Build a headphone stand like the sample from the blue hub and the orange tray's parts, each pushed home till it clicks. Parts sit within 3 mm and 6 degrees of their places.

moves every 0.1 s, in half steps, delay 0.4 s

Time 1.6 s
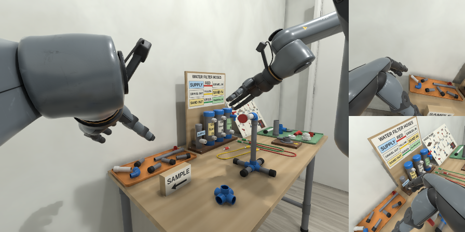C509 R555512403420559513529518594096t517487622i529606624m506607625r482607621e664445383 L475521340532565569587509451096t517513622i529394624m506393625r482393621e502509210

hold
R500496500 L500496500
R500484500e500484500 L500484500e500484500
R500468500e498466501 L500468500e500466500
R500454500e500458500 L500454500e500456500
R502448499e506460498 L500448500e497456499
R500448500e505458497 L500448500e497456499
R500458500e502458499 L502456499e500458500
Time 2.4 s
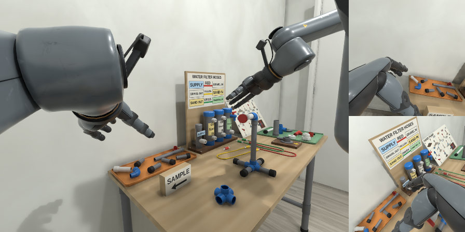C509 R554508403420559513529518594096t517487622i529606624m506607625r482607621e665441383 L475517340532565569587509451096t517513622i529394624m506393625r482393621e502506210

R500460500e500460500 L500460500e500460500
R500460500e500460500 L500460500e500460500
R500458500e500460500 L500460500e500460500
R500460500e500460500 L500462500e500460500
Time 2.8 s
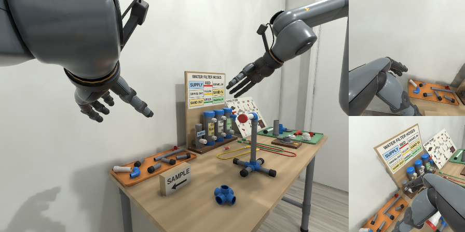C509 R555497403420559513529518594096t517487622i529606624m506607625r482607621e665432382 L475507340532565569587509451096t517513622i529394624m506393625r482393621e502496210

R500468500e497458502 L500468500e502462499
R500480500e491462504 L500480500e504470499
R500494500 L500494500
hold
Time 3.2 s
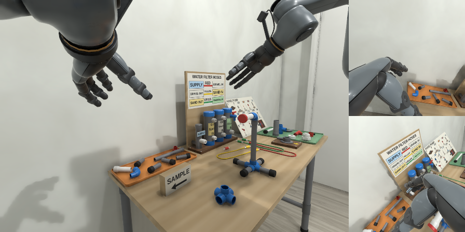C509 R555488403420559513529518594096t517487622i529606624m506607625r482607621e666424382 L475498340532565569587509451096t517513622i529394624m506393625r482393621e502487210

hold
hold
hold
hold
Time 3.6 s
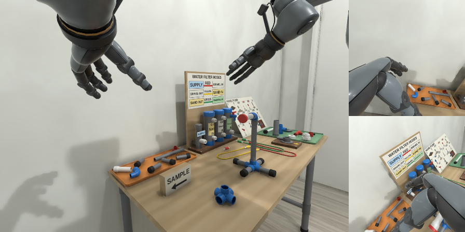C509 R555486403420559513529518594096t517487622i529606624m506607625r482607621e664419383 L475496340532565569587509451096t517513622i529394623m506393625r482393621e502484210

R502502499495502503500
R504506499487506506500
R509512499478510510500
R511514495470514516500
R510516493462516522500
R508516490452520526500
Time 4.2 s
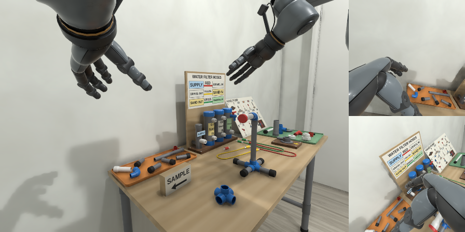C509 R555486403419558512529521593096t517487622i529606624m506607625r482607621e665420383 L475496340532565569587509451096t517513622i529394623m506393625r482393621e502484210

R505516487444524532500
R499512481435528540500
R492504479427532546500e536550489
R485494479419536551500e536566492
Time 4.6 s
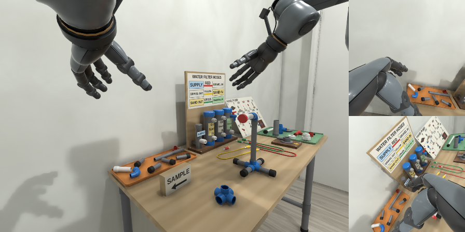C509 R556489401413549509535548581096t517487622i529606623m506607625r482607621e671425381 L475496340532565569587509451096t517513622i529394623m506393625r482393621e502484210

R472482478407540562500e531576493
R469474483402542566500e524582493
R467468491398540566500e519592492
R463460499391540568500e510594498
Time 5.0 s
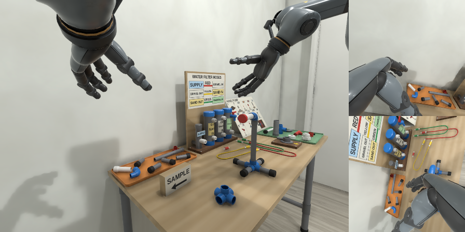C509 R555490398404525511528588540096t517487622i529606623m506607625r482607621e678435379 L475496340532565569587509451096t517513622i529394624m506393625r482393621e502483210

R461460510384542568500e498600501
R462466519379540564500e490604502
R460480523375536562500e476608504
R457500522371534556500
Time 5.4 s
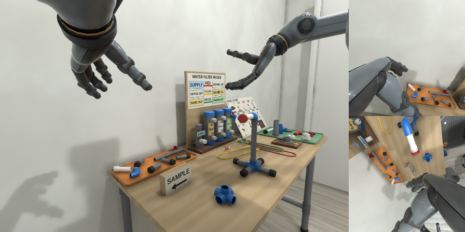C509 R548483395408494537479591463096t517487622i529606623m506607625r482607621e682452378 L475496340532565569587509451096t517513622i529394623m506393625r482393621e502484210

R450520515368530548500
R441540502369524540500
R431560482371520529500e429596506
R424578458376514518500e423584505
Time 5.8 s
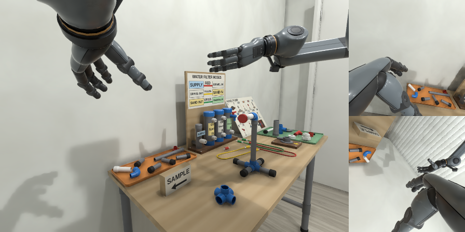C509 R540477401426504567433511426096t517487622i529606623m506607625r482607621e677473380 L475496340532565569587509451096t517513622i529394623m506393625r482393621e502484210

R421590428381510505500
R423594403389506494500e416556509
R429596377399502485500e415548508
R442592360410498475500e415536508
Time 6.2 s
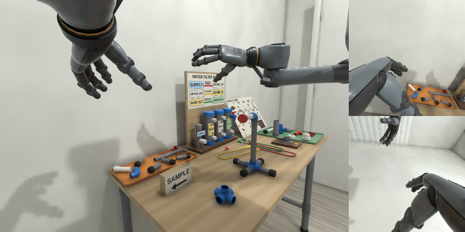C509 R527488399431549554430435470096t517487622i529606623m506607625r482607621e662492382 L475496340532565569587509451096t517513622i529394623m506393625r482393621e502483210

R458586349422494469500e420526507
R474580347436492464500e423518505
R491572353447490462500e429512503
R507562366458490461500e436508503
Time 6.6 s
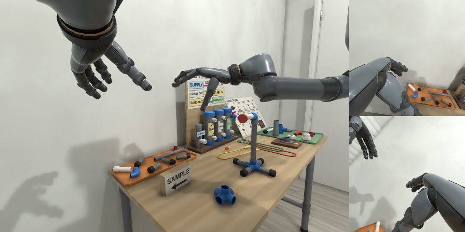C509 R510509375437577503426439527096t517487622i529606623m506607625r482607621e643503384 L475496340532565569587509451096t517513622i529394623m506393625r482393621e502484210

R517554381468492464500e443504503
R521546400478492469500e452502501
R523536421485492474500e461500500
R521526442488494479500e471498501
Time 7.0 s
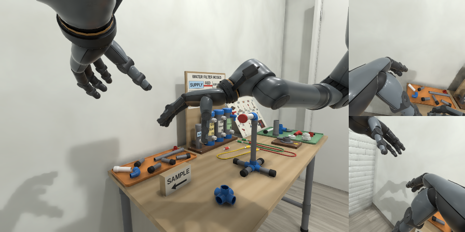C509 R506526341460583461412478543096t517487622i529606623m506607625r482607621e628507384 L475496340532565569587509451096t517513622i529394623m506393625r482393621e502484210

R517518461493496486500e478498500
R510508479497498492500
R504502495
hold
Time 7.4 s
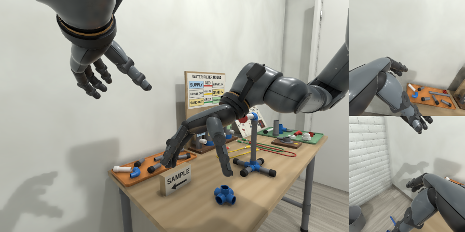C509 R511536320481582447408504540096t517487622i529606623m506607625r482607621e619507384 L475496340532565569587509451096t517513622i529394623m506393625r482393621e502484210

hold
hold
B500500496
B501500486
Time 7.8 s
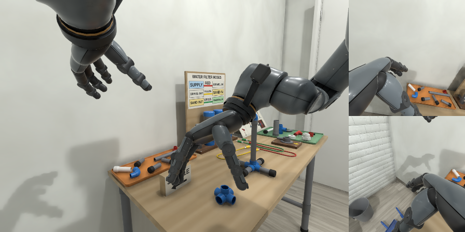C509 R513538316486582444408510538096t517487622i529606623m506607625r482607621e618507384 L475496340532565569587509451096t517513622i529394623m506393625r482393621e502484210

R500500500 B502500471
L501500504 B503500457
B503500447
R502500503 L502500503 B504500439
L503500501 B505500432
